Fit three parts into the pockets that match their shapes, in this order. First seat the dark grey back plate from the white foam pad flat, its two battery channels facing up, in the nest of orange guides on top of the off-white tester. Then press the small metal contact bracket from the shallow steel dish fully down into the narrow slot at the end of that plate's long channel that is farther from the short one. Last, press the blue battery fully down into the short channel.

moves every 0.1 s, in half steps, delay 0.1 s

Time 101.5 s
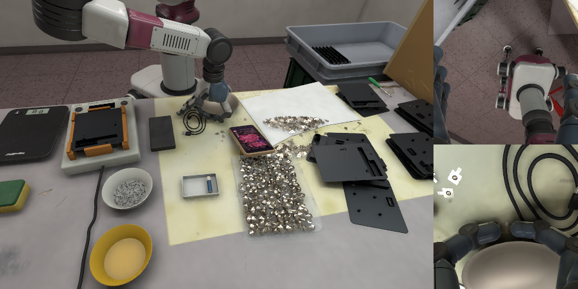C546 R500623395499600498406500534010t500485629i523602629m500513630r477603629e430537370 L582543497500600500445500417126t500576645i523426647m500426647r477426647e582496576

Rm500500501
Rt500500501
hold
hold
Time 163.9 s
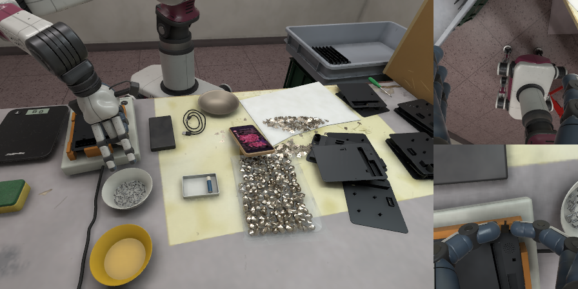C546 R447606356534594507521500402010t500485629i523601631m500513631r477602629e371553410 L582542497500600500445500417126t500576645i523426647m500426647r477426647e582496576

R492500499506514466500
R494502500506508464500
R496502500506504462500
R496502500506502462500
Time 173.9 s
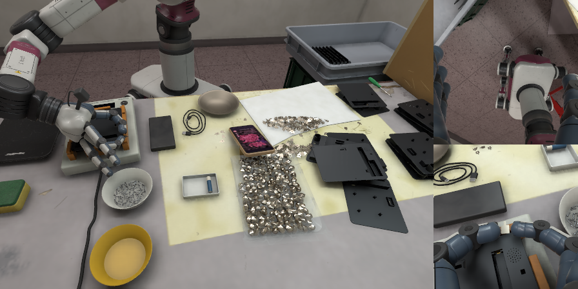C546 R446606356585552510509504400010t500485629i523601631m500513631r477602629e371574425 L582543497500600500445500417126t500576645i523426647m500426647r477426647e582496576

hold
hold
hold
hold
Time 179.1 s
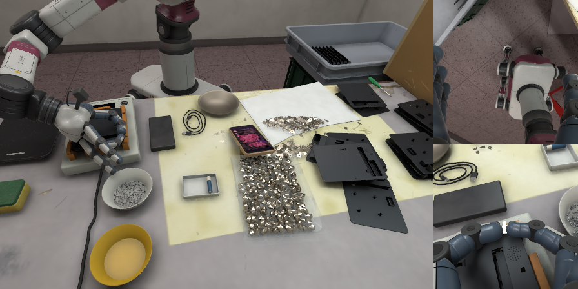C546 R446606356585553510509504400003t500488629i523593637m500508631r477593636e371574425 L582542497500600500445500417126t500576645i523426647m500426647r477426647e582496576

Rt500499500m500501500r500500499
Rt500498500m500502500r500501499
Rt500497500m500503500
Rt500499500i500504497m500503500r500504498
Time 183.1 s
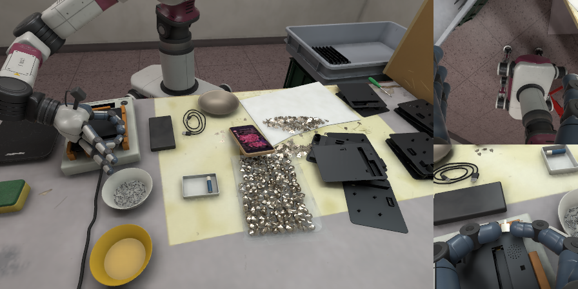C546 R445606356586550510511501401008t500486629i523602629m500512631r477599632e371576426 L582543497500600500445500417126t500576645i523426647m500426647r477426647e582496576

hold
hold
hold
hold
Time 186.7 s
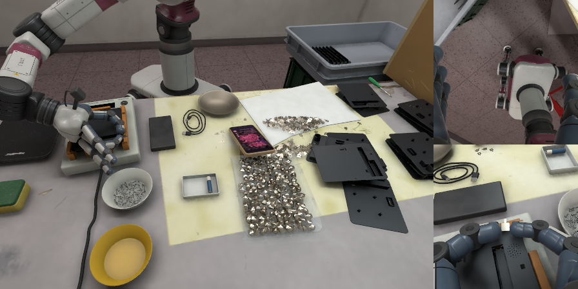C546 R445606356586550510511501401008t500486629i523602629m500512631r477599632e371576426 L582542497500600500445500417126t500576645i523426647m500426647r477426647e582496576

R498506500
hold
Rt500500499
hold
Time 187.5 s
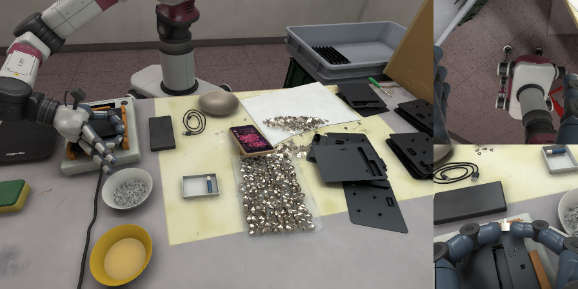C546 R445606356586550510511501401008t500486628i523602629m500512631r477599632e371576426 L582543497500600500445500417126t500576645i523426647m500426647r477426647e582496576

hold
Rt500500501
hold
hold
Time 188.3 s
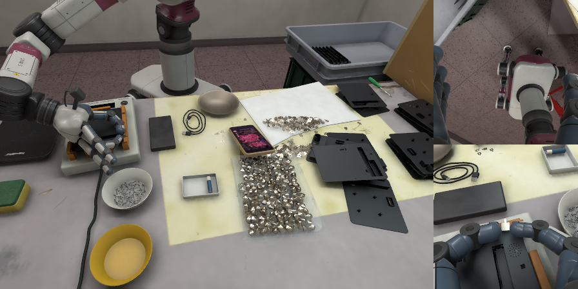C546 R445606356586550510511501401008t500486629i523602629m500512631r477599632e371576426 L582543497500600500445500417126t500576645i523426647m500426647r477426647e582496576

hold
hold
hold
hold
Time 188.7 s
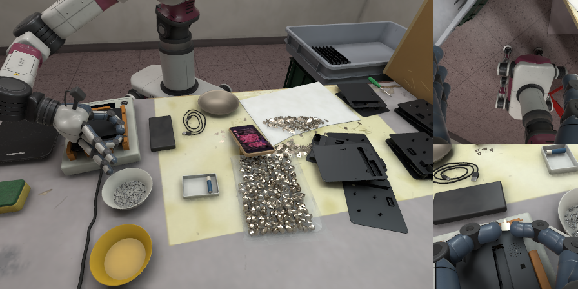C546 R445606356586550510511501401008t500486629i523602629m500512631r477599632e371576426 L582543497500600500445500417126t500576645i523426647m500426647r477426647e582496576

Rt500499500
hold
hold
hold
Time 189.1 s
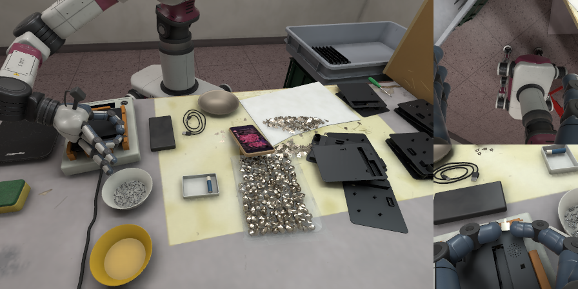C546 R445606356586550510511501401008t500486629i523602629m500512631r477599632e371576426 L582543497500600500445500417126t500576645i523426647m500426647r477426647e582496576

hold
R498506500
hold
hold
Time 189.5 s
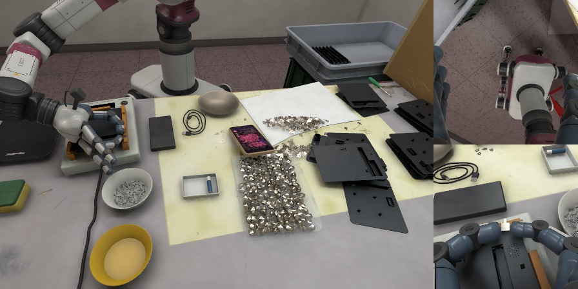C546 R445606356586550510511501401008t500486629i523602629m500512631r477599632e371576426 L582543497500600500445500417126t500576645i523426647m500426647r477426647e582496576

hold
hold
Rt500500501
hold
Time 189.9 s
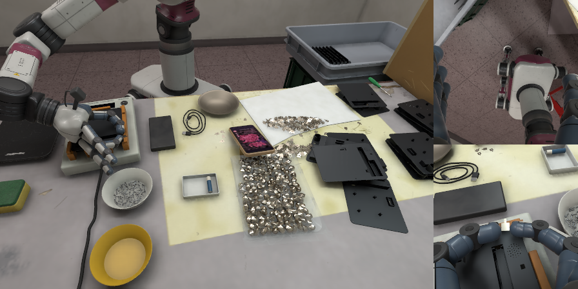C546 R445606356586550510511501401008t500486629i523602629m500512631r477599632e371576426 L582543497500600500445500417126t500576645i523426647m500426647r477426647e582496576

hold
hold
hold
hold
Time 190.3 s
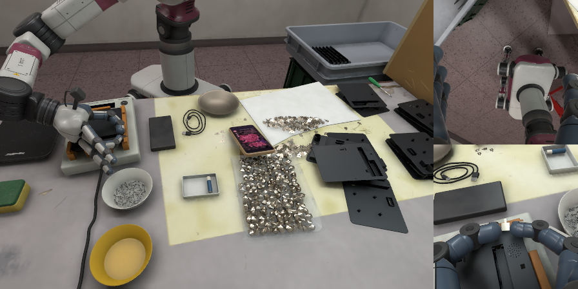C546 R445606356586550510511501401008t500486629i523602629m500512631r477599632e371576426 L582543497500600500445500417126t500576645i523426647m500426647r477426647e582496576

hold
hold
hold
Rt500499501
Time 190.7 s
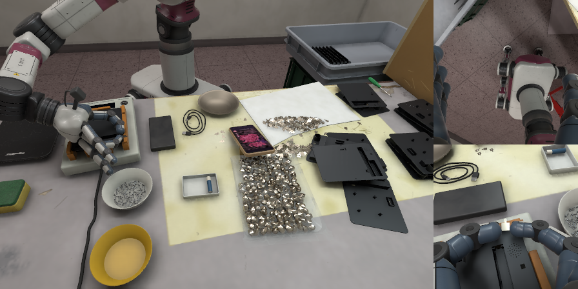C546 R445606356586550510511501401008t500486629i523602629m500512631r477599632e371576426 L582543497500600500445500417126t500576645i523426647m500426647r477426647e582496576

hold
hold
hold
hold
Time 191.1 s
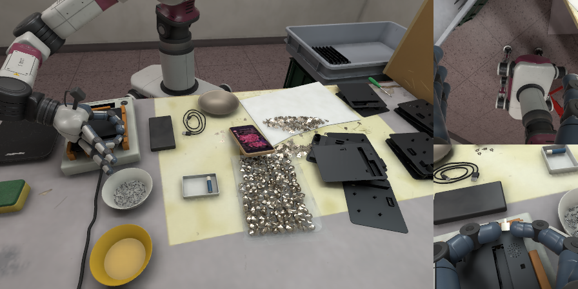C546 R445606356586550510511501401008t500486629i523602629m500512631r477599632e371576426 L582543497500600500445500417126t500576645i523426647m500426647r477426647e582496576

hold
hold
hold
hold
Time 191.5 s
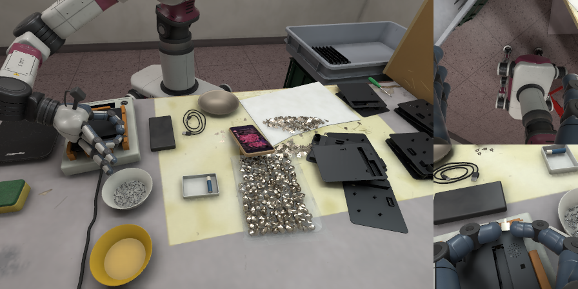C546 R445606356586550510511501401008t500486629i523602629m500512631r477599632e371576426 L582543497500600500445500417126t500576645i523426647m500426647r477426647e582496576

hold
hold
hold
hold
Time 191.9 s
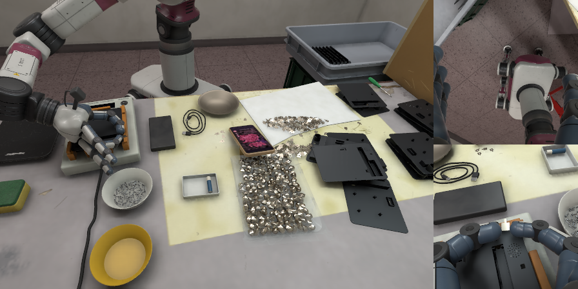C546 R445606356586550510511501401008t500486629i523602629m500512631r477599632e371576426 L582543497500600500445500417126t500576645i523426647m500426647r477426647e582496576

hold
hold
hold
hold
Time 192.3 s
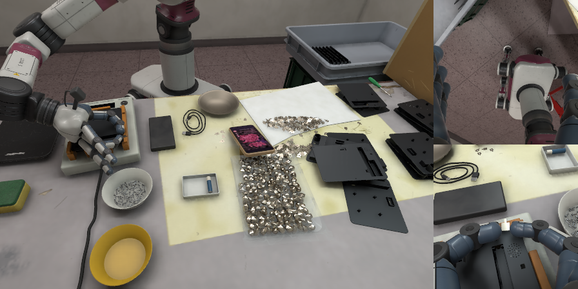C546 R445606356586550510511501401008t500486629i523602629m500512631r477599632e371576426 L582543497500600500445500417126t500576645i523426647m500426647r477426647e582496576

hold
hold
R500502500
R502500500
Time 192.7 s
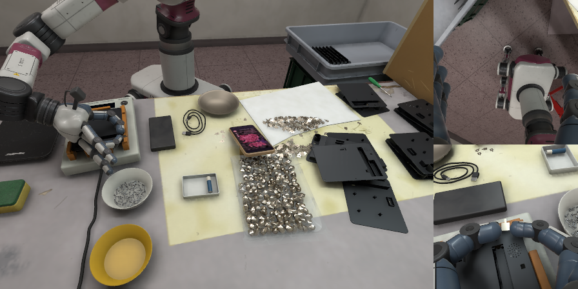C546 R445606356586550510511501401008t500486629i523602629m500512631r477599632e371576426 L582543497500600500445500417126t500576645i523426647m500426647r477426647e582496576

R502498498502496500500
R502498498504492500500
R500498498504488500500
R500500500502488500500t500500499
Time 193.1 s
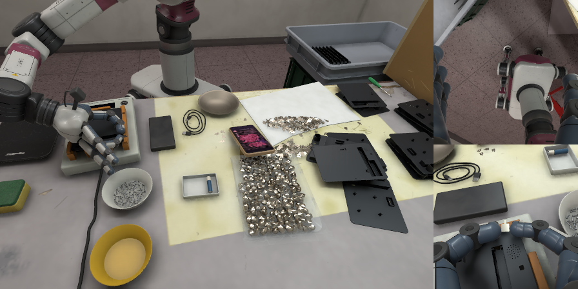C546 R445606356586550514514503401008t500486630i523602629m500512631r477599632e372575423 L582542497500600500445500417126t500576645i523426647m500426647r477426647e582496576

R500502500502492500500
hold
R498504500e504508502
R498504500e506512502
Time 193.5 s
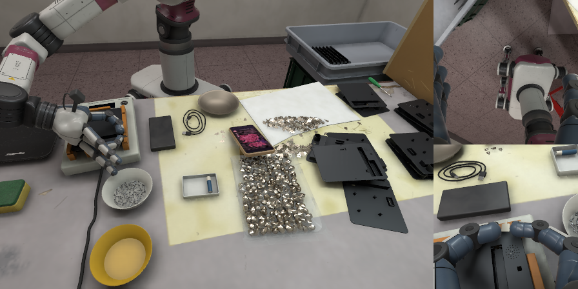C546 R445606356585549519519504402008t500486629i523602629m500512631r477599632e373575421 L582542497500600500445500417126t500576645i523426647m500426647r477426647e582496576

R498504500
hold
R500502500
R500502500
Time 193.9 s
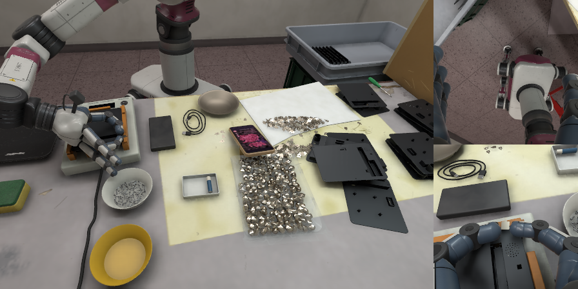C546 R445607356585549519519504402008t500486629i523602629m500512631r477599632e373576422 L582542497500600500445500417126t500576645i523426647m500426647r477426647e582496576

hold
hold
hold
hold
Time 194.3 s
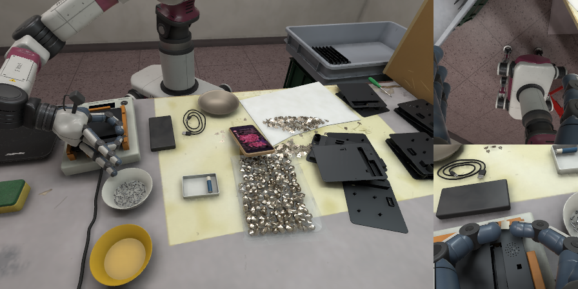C546 R445607356585549518519504402008t500486629i523602629m500512631r477599632e373576422 L582542497500600500445500417126t500576645i523426647m500426647r477426647e582496576

hold
hold
hold
hold
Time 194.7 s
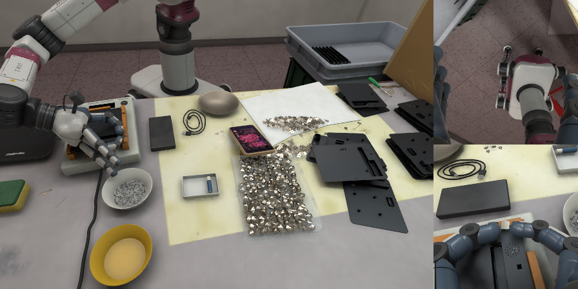C546 R445607356585549518519504402008t500486629i523602629m500512631r477599632e373576422 L582542497500600500445500417126t500576645i523426647m500426647r477426647e582496576

hold
hold
hold
hold
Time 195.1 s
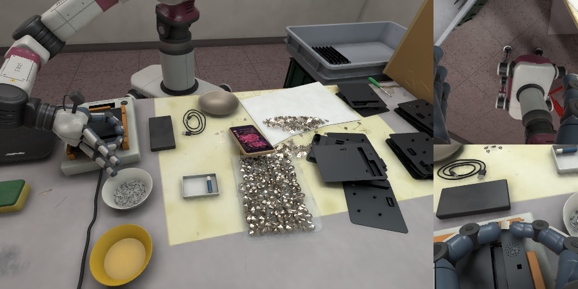C546 R445607356585549518519504402008t500486629i523602629m500512631r477599632e373576422 L582542497500600500445500417126t500576645i523426647m500426647r477426647e582496576

hold
hold
hold
hold
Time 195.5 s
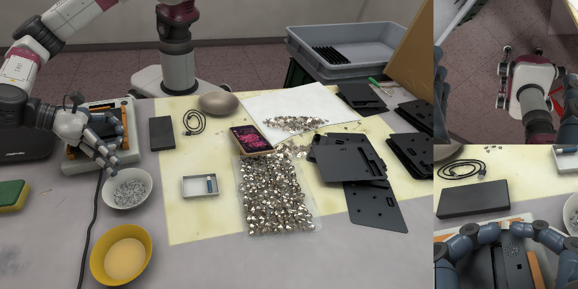C546 R445607356585549518519504402008t500486629i523602629m500512631r477599632e373576422 L582542497500600500445500417126t500576645i523426647m500426647r477426647e582496576

hold
hold
hold
hold
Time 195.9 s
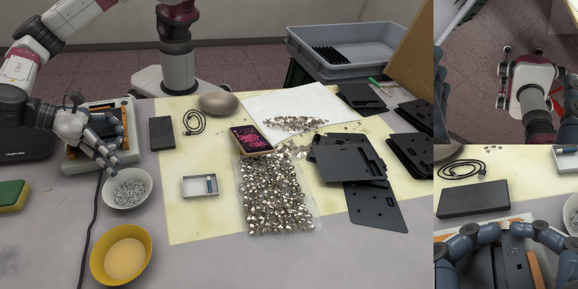C546 R445607356585549518519504402008t500486629i523602629m500512631r477599632e373576422 L582542497500600500445500417126t500576645i523426647m500426647r477426647e582496576

hold
hold
hold
hold
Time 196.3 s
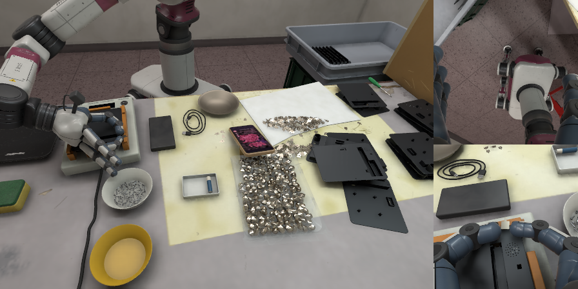C546 R445607356585549518519504402008t500486629i523602629m500512631r477599632e373576422 L582543497500600500445500417126t500576645i523426647m500426647r477426647e582496576

hold
hold
hold
hold
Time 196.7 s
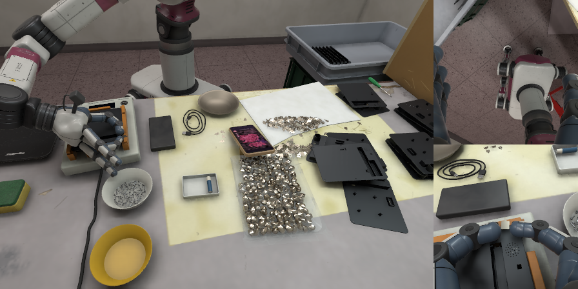C546 R445607356585549518519504402008t500486629i523602629m500512631r477599632e373576422 L582543497500600500445500417126t500576645i523426647m500426647r477426647e582496576

hold
hold
hold
hold
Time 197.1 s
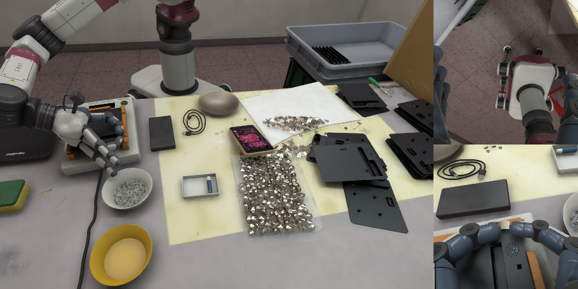C546 R445607356585549518519504402008t500486629i523602629m500512631r477599632e373576422 L582543497500600500445500417126t500576645i523426647m500426647r477426647e582496576

hold
hold
hold
hold
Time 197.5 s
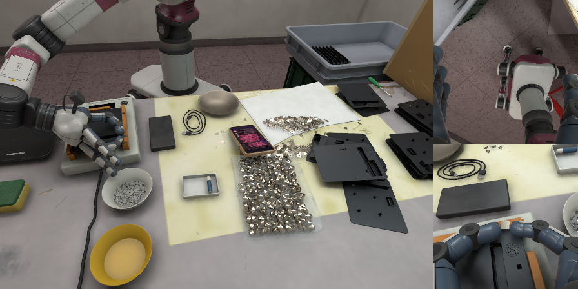C546 R445607356585549518519504402008t500486629i523602629m500512631r477599632e373576422 L582543497500600500445500417126t500576645i523426647m500426647r477426647e582496576

hold
hold
hold
hold
